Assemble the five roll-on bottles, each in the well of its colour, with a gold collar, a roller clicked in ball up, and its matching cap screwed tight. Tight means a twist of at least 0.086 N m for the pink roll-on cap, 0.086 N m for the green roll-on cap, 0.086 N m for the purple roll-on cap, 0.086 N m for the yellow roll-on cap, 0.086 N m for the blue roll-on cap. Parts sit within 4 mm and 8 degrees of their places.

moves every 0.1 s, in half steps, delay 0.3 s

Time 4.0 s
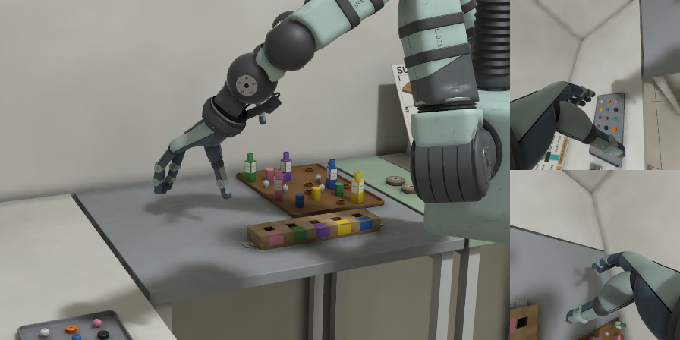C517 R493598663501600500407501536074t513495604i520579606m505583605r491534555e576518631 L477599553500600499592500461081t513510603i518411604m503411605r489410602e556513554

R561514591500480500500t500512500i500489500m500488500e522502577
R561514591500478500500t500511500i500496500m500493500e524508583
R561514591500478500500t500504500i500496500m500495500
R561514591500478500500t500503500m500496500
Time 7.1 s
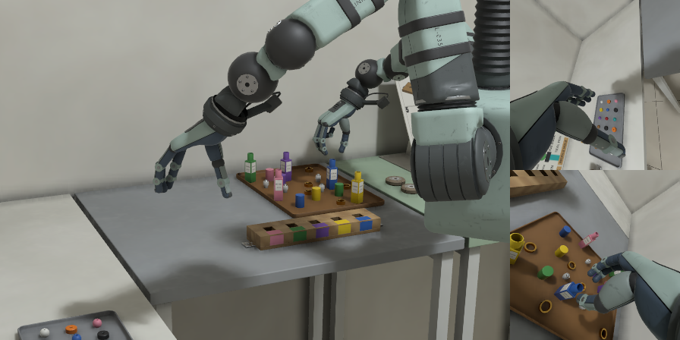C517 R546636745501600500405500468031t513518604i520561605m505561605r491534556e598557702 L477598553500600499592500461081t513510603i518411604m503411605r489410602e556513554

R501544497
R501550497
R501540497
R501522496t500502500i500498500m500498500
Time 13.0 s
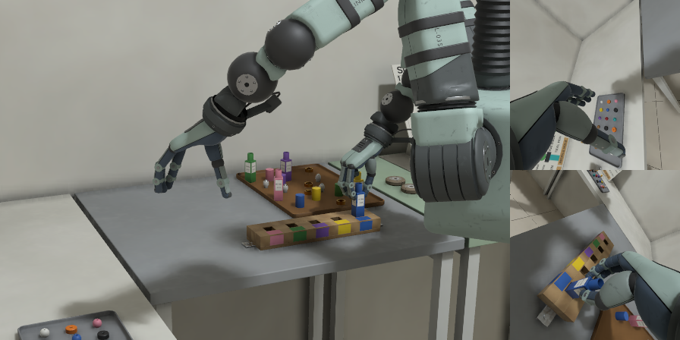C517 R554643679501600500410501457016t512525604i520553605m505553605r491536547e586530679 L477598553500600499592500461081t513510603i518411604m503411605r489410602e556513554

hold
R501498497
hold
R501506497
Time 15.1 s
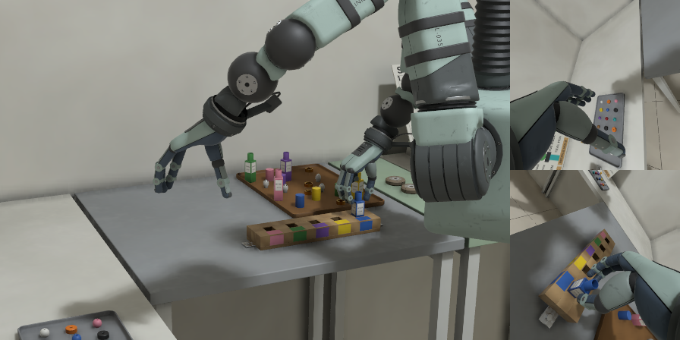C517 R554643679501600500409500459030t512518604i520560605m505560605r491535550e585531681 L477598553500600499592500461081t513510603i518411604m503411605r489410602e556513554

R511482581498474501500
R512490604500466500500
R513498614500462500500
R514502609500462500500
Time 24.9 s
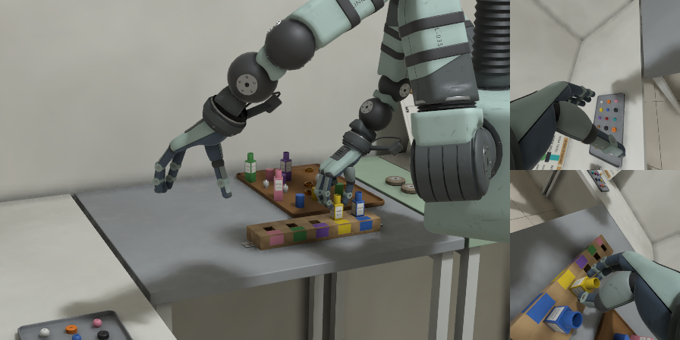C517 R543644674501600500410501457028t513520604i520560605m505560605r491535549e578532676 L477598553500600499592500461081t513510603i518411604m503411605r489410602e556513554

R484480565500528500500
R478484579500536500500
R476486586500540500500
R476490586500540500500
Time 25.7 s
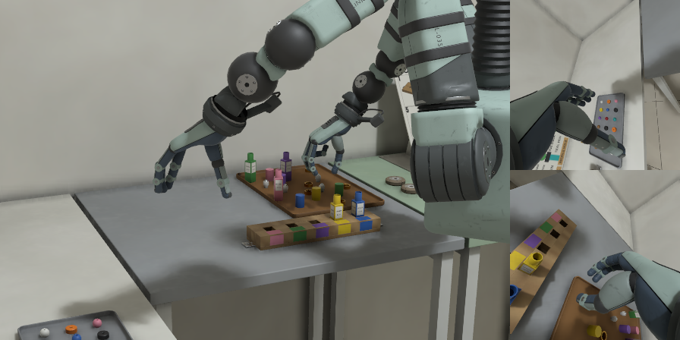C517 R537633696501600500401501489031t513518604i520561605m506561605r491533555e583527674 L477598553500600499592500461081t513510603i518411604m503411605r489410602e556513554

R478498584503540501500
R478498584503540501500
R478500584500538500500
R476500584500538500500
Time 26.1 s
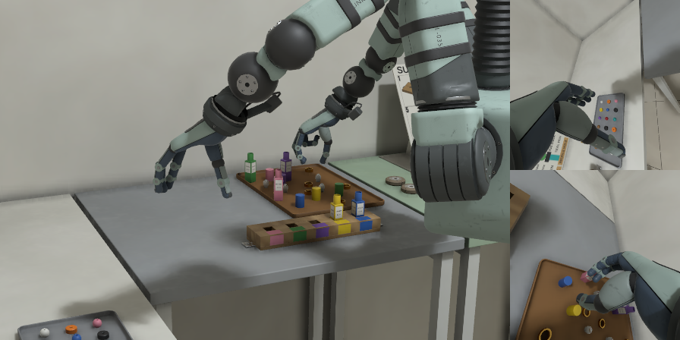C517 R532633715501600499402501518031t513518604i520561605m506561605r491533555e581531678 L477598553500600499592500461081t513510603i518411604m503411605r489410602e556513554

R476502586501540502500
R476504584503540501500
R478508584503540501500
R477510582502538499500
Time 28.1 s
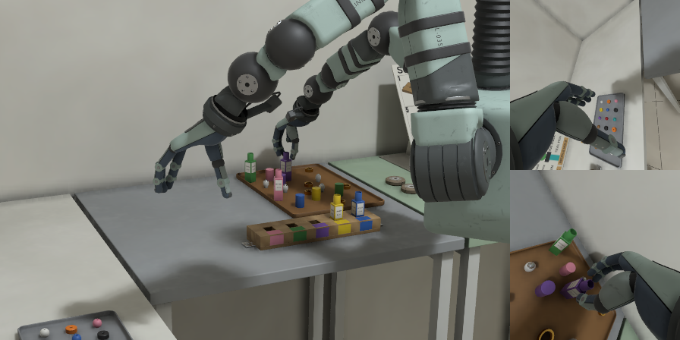C517 R519645761500600499438501578031t513518604i520561605m506561605r491533555e569559691 L477598553500600499592500461081t513510603i518411604m503411605r489410602e556513554

R501500497500504500500
Rt500504500i500496500m500496500
Rt499504500i500496500m500496500
R501496497i500496500m500496500
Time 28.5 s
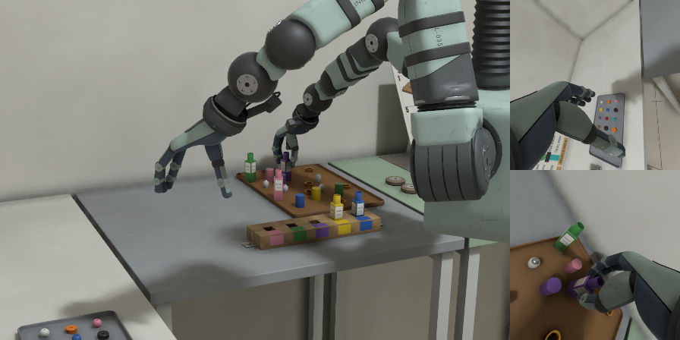C517 R519649761501600499438501579027t513520604i520559605m506559605r491533555e569562692 L477598553500600499592500461081t513510603i518411604m503411605r489410602e556513554

Rt500503500i500496500m500496500
R501494497t500501500i499496500m500495500
R501492497t500499500i499496500m500501500
R501486497t500504499i499500500m499499499
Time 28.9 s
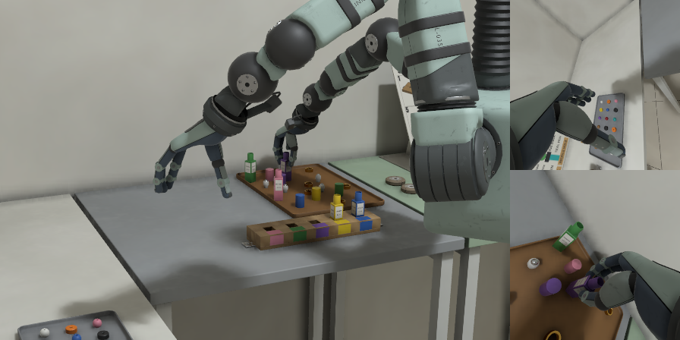C517 R519649761500600499439501579019t512523604i520555605m506555605r491533555e568562692 L477598553500600499592500461081t513510603i518411604m503411605r489410602e556513554

R501478497t501511497i500498499m499497498r500501498
R503468497t502516495i499496498m499493497r500500497
R502462495i499494498
R501466496t501513496r500500498
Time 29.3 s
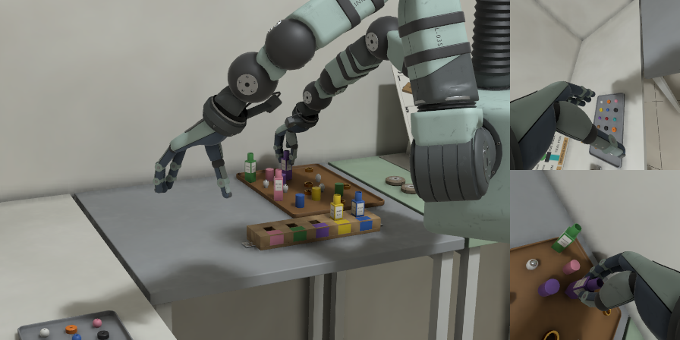C517 R519647761500600499439501579018t512523604i520553605m505554605r491533555e569561692 L477598553500600499592500461081t513510603i518411604m503411605r489410602e556513554

R499476498i499493498r500500498
R502488499r500500498
Rt500512497r500500498
R501496497
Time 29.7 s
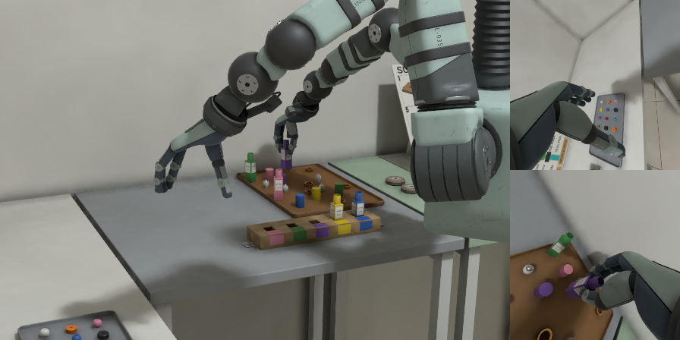C517 R519641761500600499439501579015t513526604i520554605m505553605r491534552e570557691 L477598553500600499592500461081t513510603i518411604m503411605r489410602e556513554

Rr500501498
hold
hold
Rr500501498
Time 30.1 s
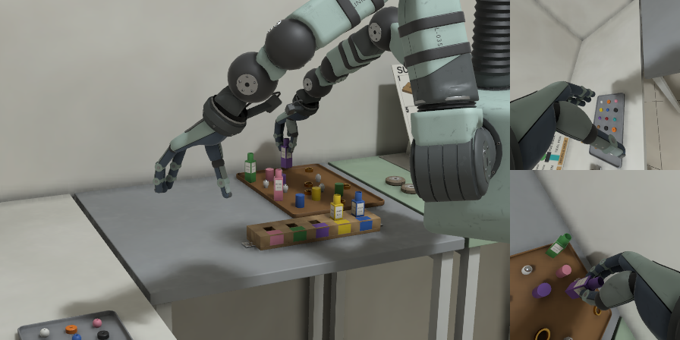C517 R519640761501600499439501579016t512525604i519553605m505553605r491534550e570556691 L477598553500600499592500461081t513510603i518411604m503411605r489410602e556513554

R502496495
hold
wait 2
R502490487
R505480471502502499500
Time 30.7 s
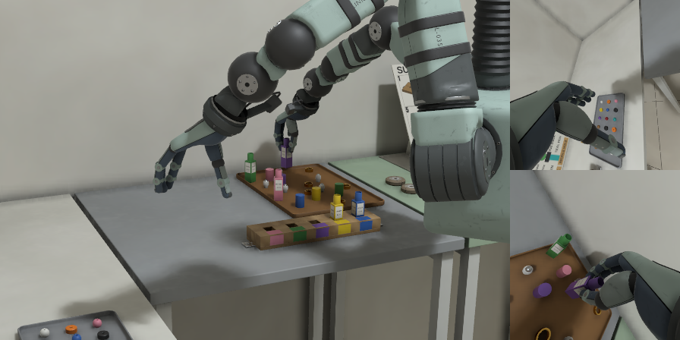C517 R519640761500600499439501579016t512525604i519553605m505553605r491535547e570556690 L477598553500600499592500461081t513510603i518411604m503411605r489410602e556513554

R508474442502504499500
R513476413500506500500
R515480396500508500500
R517486389500508500500
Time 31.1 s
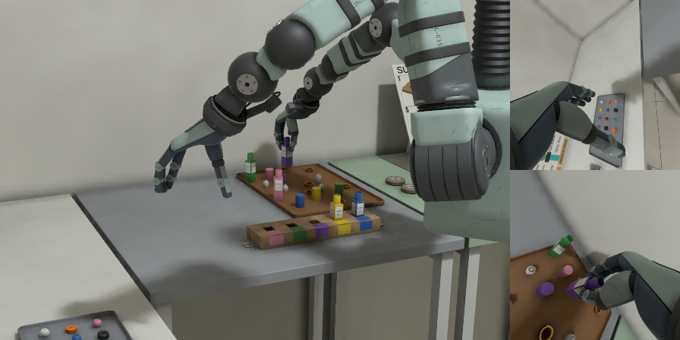C517 R520638759501600499439501580016t512525604i519553605m505553605r491535547e570553689 L477598554500600499592500461081t513510603i518411604m503411605r489410602e556513554

R516490387500508500500
R516494387500508500500
R516494387500508500500
R516496385499508498500
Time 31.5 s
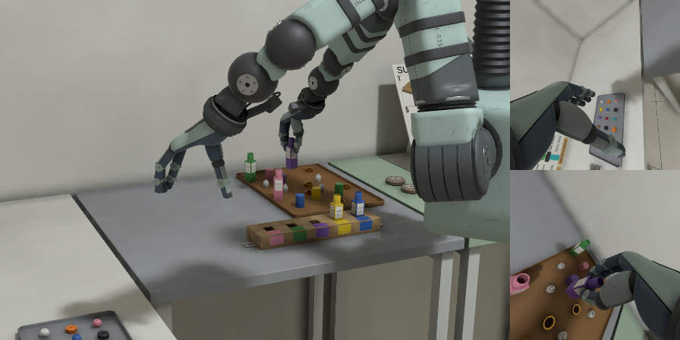C517 R522634739500600500444500583016t512525604i519553605m505553605r491535547e570538677 L477598553500600499592500461081t513510603i518411604m503411605r489410602e556513554

R516498387497508499500
R516502387498508501500
R516504387500508500500
R517504389500508500500
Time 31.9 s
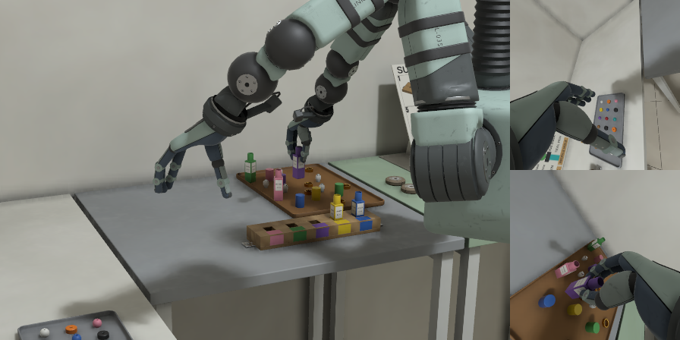C517 R525633715500600500449500586016t512525604i519553605m505553605r491535547e568529663 L477598553500600499592500461081t513510603i518411604m503411605r489410602e556513554

R514508387500508500500
R516512391499508498500e492498439
R516516404499506498500e495500472
R512516424498504501500e493504492
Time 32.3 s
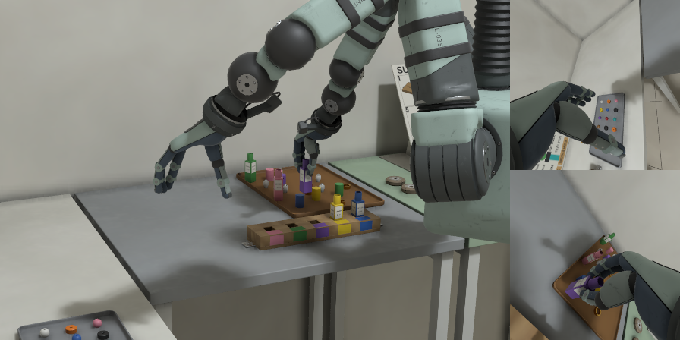C517 R528634691500600500454500589016t512525604i519553605m505553605r491535547e566525646 L477598553500600499592500461081t513510603i518411604m503411605r489410602e556513554

R509518453498504501500e487510498
R506516475e485512505
R502510489t500512496i500494498r500501500e489508506
hold
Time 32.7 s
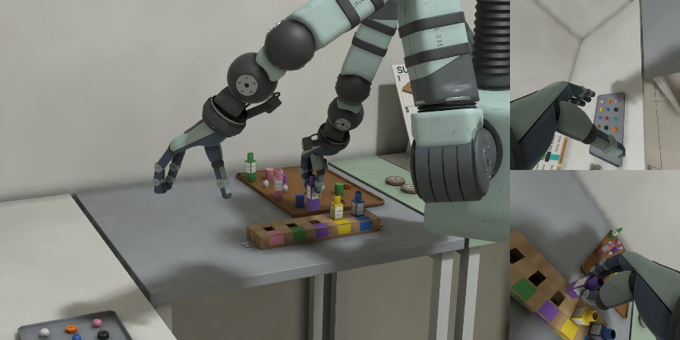C517 R531637671500600500458500591016t512525604i519553605m505553605r491535547e564525637 L477598553500600499592500461081t513510603i518411604m503411605r489410602e556513554

R502500499
hold
hold
hold
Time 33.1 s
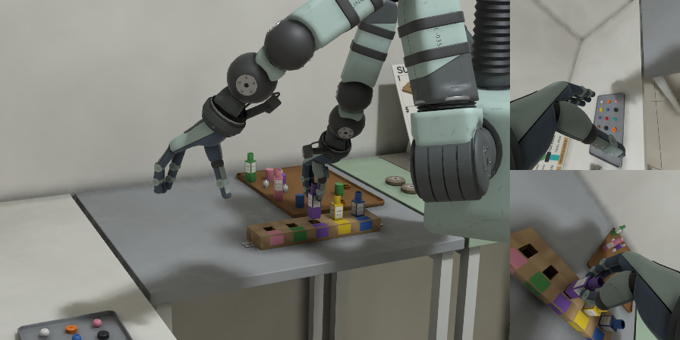C517 R531639668500600499459501591015t512525604i520553605m505553605r491536547e562526637 L477599553500600499592500461081t513510603i518411604m503411605r489410602e556513554

R503500501
R503500503
hold
hold
hold
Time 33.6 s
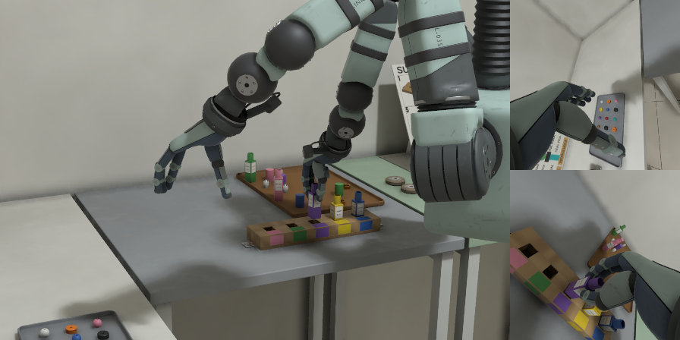C517 R531639668500600499459501591015t511525604i520553605m505553605r491536547e562526637 L477598553500600499592500461081t513510603i518411604m503411605r489410602e556513554

R503508503500506500500
R504516505500510500500
R502516506
R501512502
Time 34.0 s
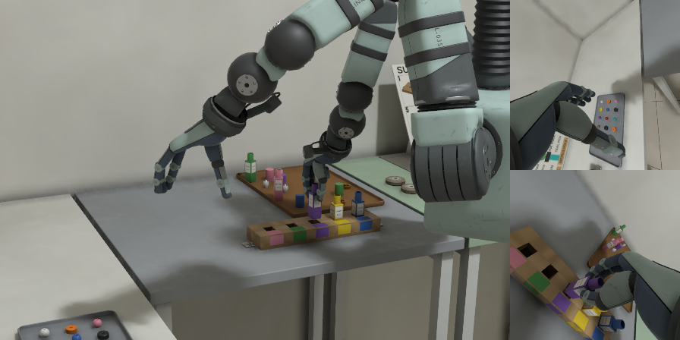C517 R531640668500600499459501591015t511525604i520553605m505553605r491536547e562526638 L477598553500600499592500461081t513510603i518411604m503411605r489410602e556513554

R502510499
R504510499
hold
hold
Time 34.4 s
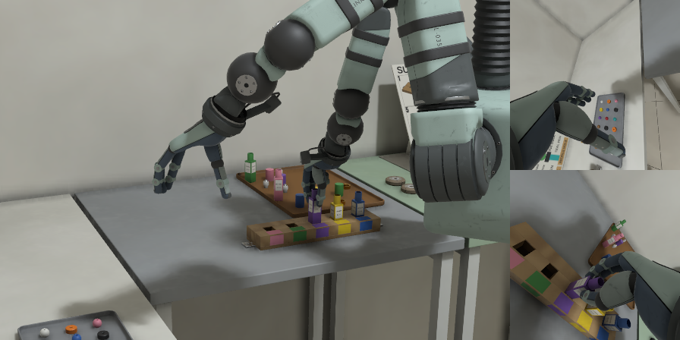C517 R531643669501600499463501593015t511525604i520553605m505553605r491536547e559529638 L477598553500600499592500461081t513510603i518411604m503411605r489410602e556513554

hold
R502506499e494508508
R502512499t502513497e488514515
R502514499e486516520
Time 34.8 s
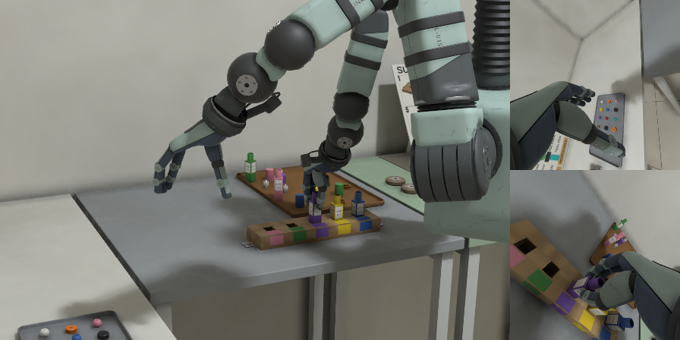C517 R531644669501600499463501593015t511525604i520553605m505553605r491536547e558530638 L477598553500600499592500461081t513510603i518411604m503411605r489410602e556513554

R502512499e487514519
R502510499e491512511
R502506499501502502500t501510497i499496499m500495498e493510504
Rt500503499i500499500m500498500
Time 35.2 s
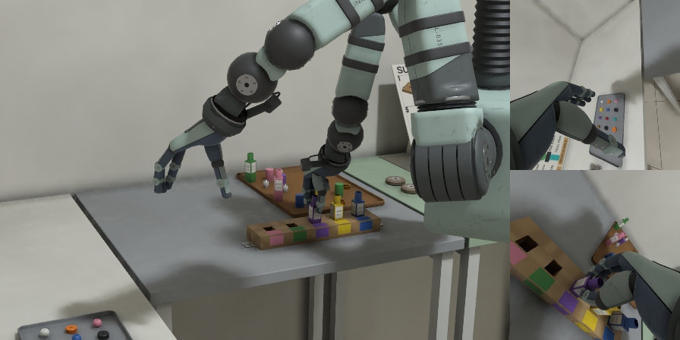C517 R531647669501600499463501593015t512525604i520553605m505553605r491536547e556532640 L477598553500600499592500461081t513510603i518411604m503411605r489410602e556513554

R503502501500504500500t500499500i500501500m500501500
hold
Rt500499500i500501500m500501500
Ri500501500m500501500
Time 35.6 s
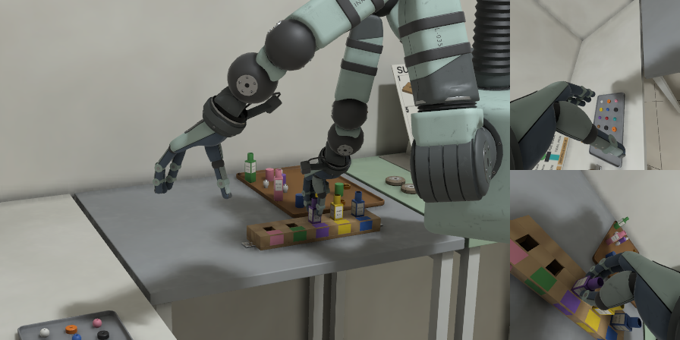C517 R531647669500600500464500593017t512524604i520553605m505553605r491536547e555534642 L477598553500600499592500461081t513510603i518411604m503411605r489410602e556513554

R502498499t500497500i500503500m500503500
R502486499t501494500i500506500m500506500r500499502
R502470499r500499504
R502454499t501497500r500499504
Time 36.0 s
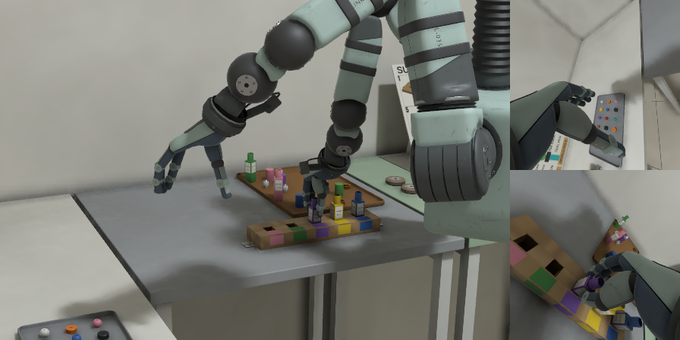C517 R531648669500600499465501594020t511522605i520554605m505555605r491536547e555534642 L477598553500600499592500461081t513510603i518411604m503411605r489410602e556513554

R501446504i500502500r500499505
R494450525500496500500r500499504
R483460550500494500500r500499504
R471470577500492500500
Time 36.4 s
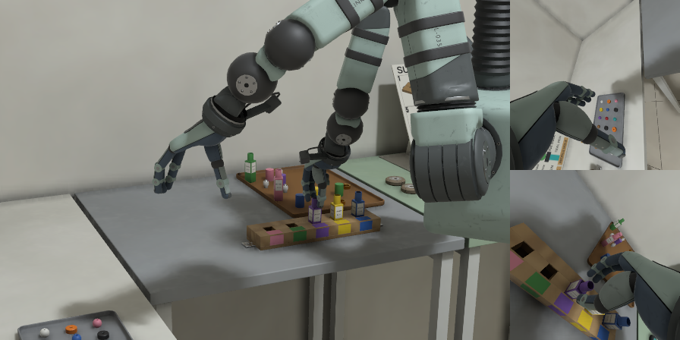C517 R531641669500600500465500594030t512517605i520560605m505560605r491535551e559529641 L477598553500600499592500461081t513510603i518411604m503411605r489410602e556513554

R463476595500490500500
R461482604500488500500
R463486603500488500500
R463490603500488500500
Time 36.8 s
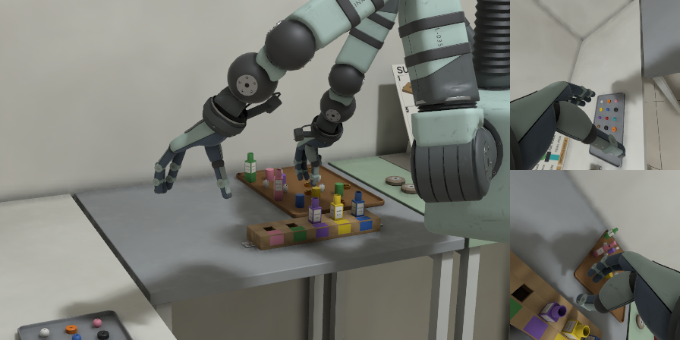C517 R527633681500600499461501592031t512517605i520561605m505561605r491534555e567524649 L477598553500600499592500461081t513510603i518411604m503411605r489410602e556513554

R461494604502488499500
R461498604503488501500
R461500602501488502500
R461502602501490502500
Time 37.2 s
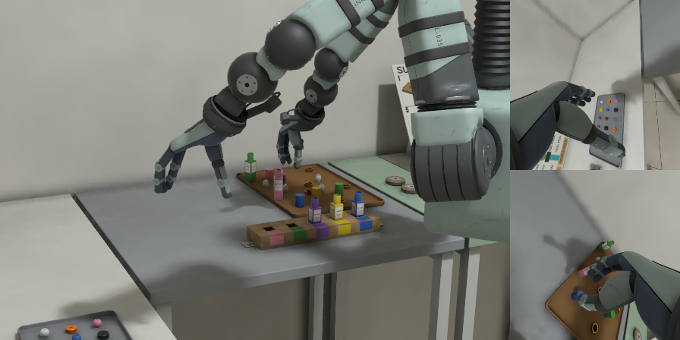C517 R518631703501600499453501588031t512517605i520561605m505561605r491534555e571527663 L477598553500600499592500461081t513510603i518411604m503411605r489410602e556513554

R461502602500490500500
R462506600500488500500
R462508600501488502500
R460512600501488502500
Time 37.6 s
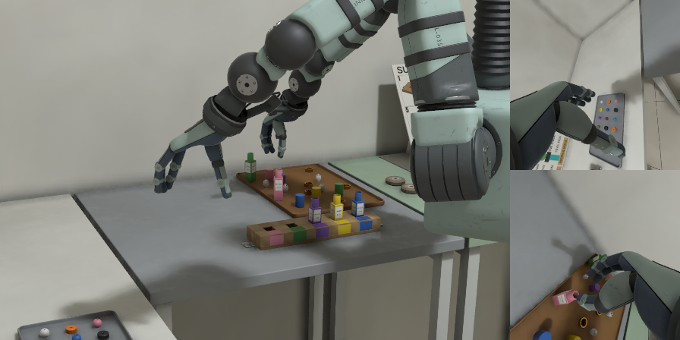C517 R510632725501600499446501584031t512517605i520561605m505561605r491534555e570535674 L477598553500600499592500461081t513510603i518411604m503411605r489410602e556513554

R461516596501490502500
R466520581503492501500
R476522561503492501500
R487518536
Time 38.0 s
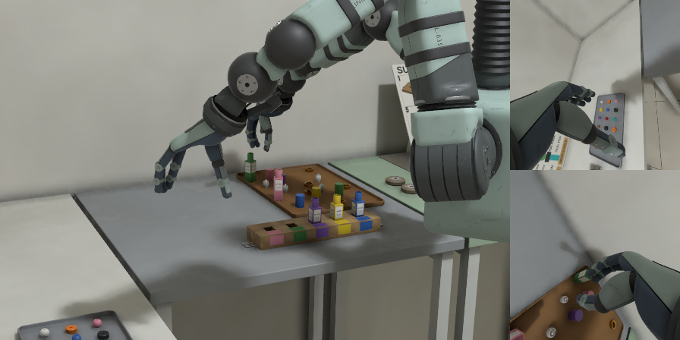C517 R502634747501600499439502579031t512517605i520561605m505561605r491534555e565550684 L477598553500600499592500461081t513510603i518411604m503411605r489410602e556513554

R495514516
R497506503
R501500497501500502500
hold
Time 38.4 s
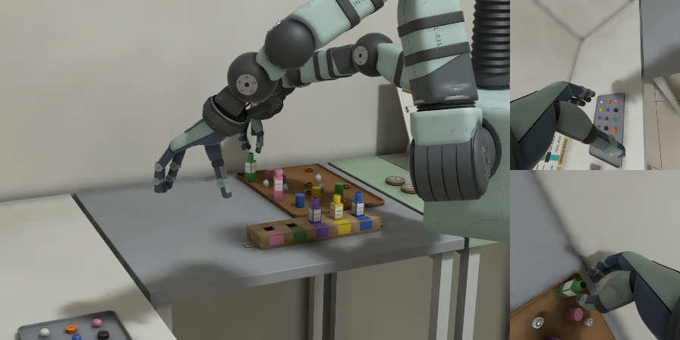C517 R497639759501600499435502576031t512517605i520561605m505561605r491534555e562569689 L477598554500600499592500461081t513510603i518411604m503411605r489410602e556513554

hold
R501498497
hold
R501504496500498500500
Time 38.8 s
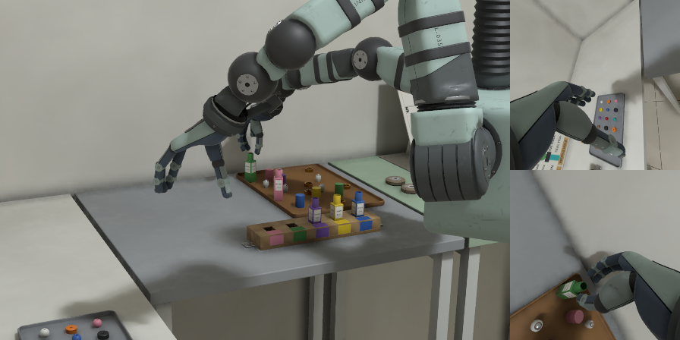C517 R497640759501600499435501576031t512517605i520561605m505561605r491534555e562572690 L477598553500600499592500461081t513510603i518411604m503411605r489410602e556513554

R500512494500496500500
R502524495500496500500
R502534495
R501532497
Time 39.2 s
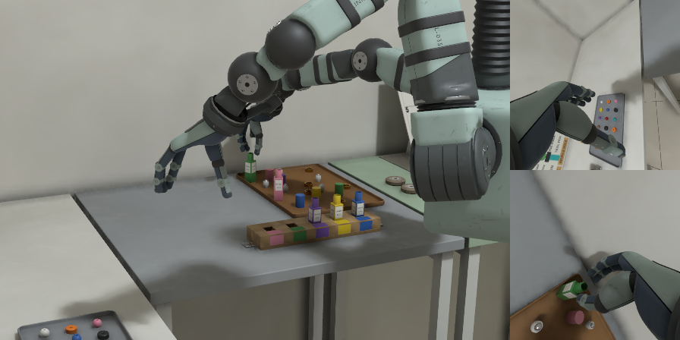C517 R497641759501600499434501575031t512517605i520561605m505561605r491534555e562572690 L477598553500600499592500461081t513510603i518411604m503411605r489410602e556513554

R501522497
R503510497t500504500i500498500m500497500
R502502495500502500500t500506500i500496500m500496500
Rm500496500
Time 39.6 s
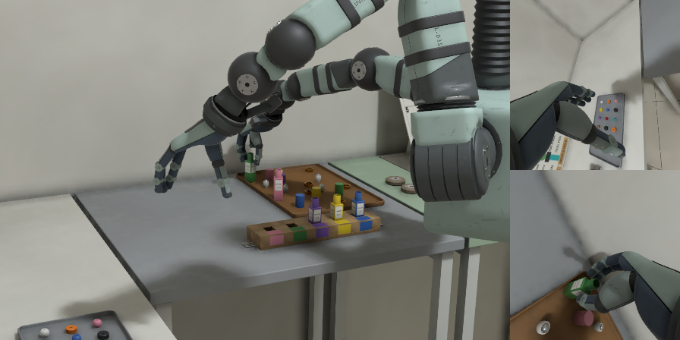C517 R497647759501600499433501575031t512517605i520561605m505561605r491534555e561577690 L477598553500600499592500461081t513510603i518411604m503411605r489410602e556513554

R502498495500502500500t500505500i500496500m500496500
Rt500504500i500496500m500496500
Rt500504500m500496500
R501496497t500500499i500496500m500501500
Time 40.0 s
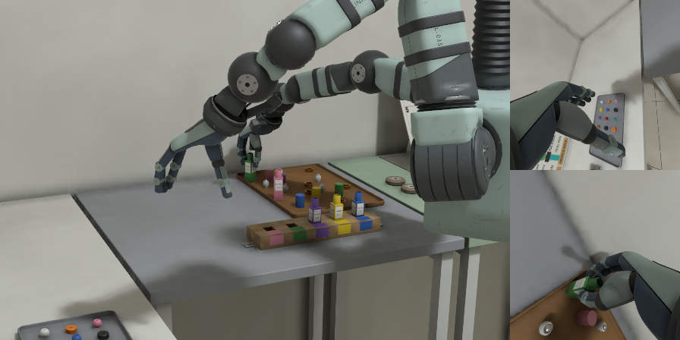C517 R497648759501600499434501575022t512523605i520557605m505557605r491534555e561579690 L477598553500600499592500461081t513510603i518411604m503411605r489410602e556513554

R501494497i500496501
R503490497
R503482497t501507499i499500499m500496499
R503472497t501513497i499498498m500494498r500500498
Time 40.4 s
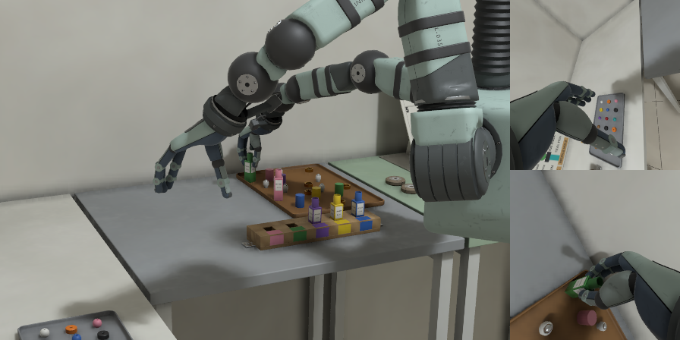C517 R497648759501600499434501575019t512524605i520554605m505556605r491534555e561579690 L477598553500600499592500461081t513510603i518411604m503411605r489410602e556513554

R502462495t502517496i499495498m500492498
R502460495t501514496i499494498r500500497
R502470495i499493498
R501482497m500492497r500500498
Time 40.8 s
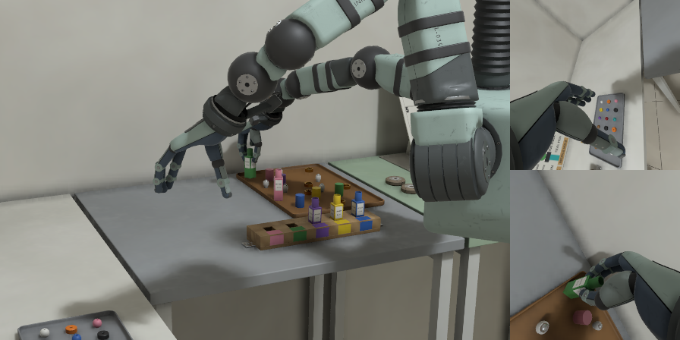C517 R497645759501600499434501576016t513526604i520554605m505555605r491534554e561576690 L477598553500600499592500461081t513510603i518411604m503411605r489410602e556513554

R501492497r500500498
hold
Rr500500498
hold
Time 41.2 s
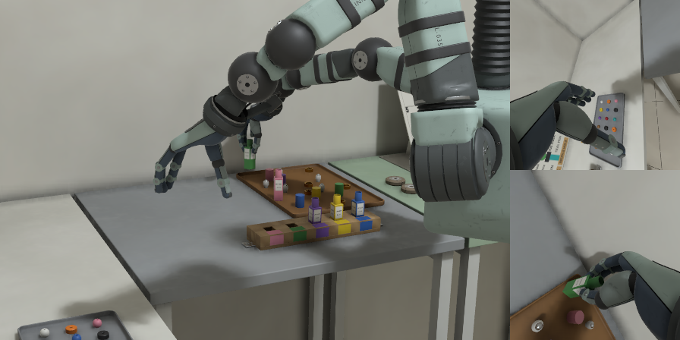C517 R497640759500600499434501575015t513526604i520553605m505555605r491534552e562572690 L477598553500600499592500461081t513510603i518411604m503411605r489410602e556513554

Rr500501498
hold
R504496492
Rr500501498
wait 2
R504488486502502499500
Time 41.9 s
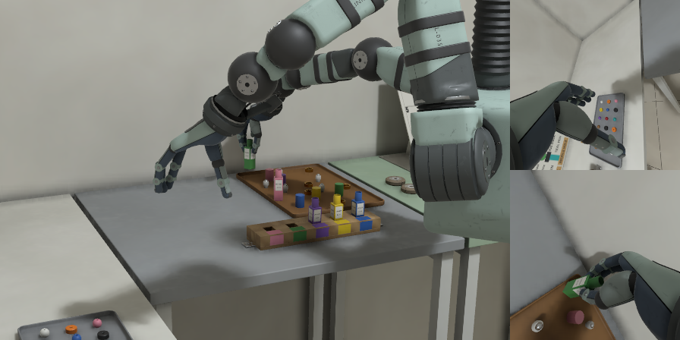C517 R497640759501600499434501575015t513526604i520553605m505555605r491535549e562572690 L477598553500600499592500461081t513510603i518411604m503411605r489410602e556513554

R509478470502504499500
R517472439501508502500
R525476411500510500500
R529480393500512500500
